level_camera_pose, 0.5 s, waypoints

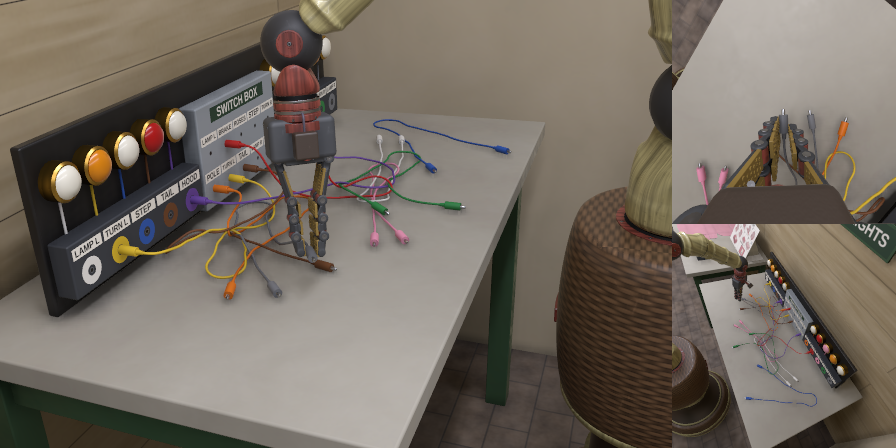R -59 457 948, 3 99 -13, -97 -1 -26, 12. Base. Camera 1331, -2 42 91, 100 4 0
R485614487503599487403499474012 B500500500

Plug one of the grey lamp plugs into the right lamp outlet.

R482603520493599488411499545007
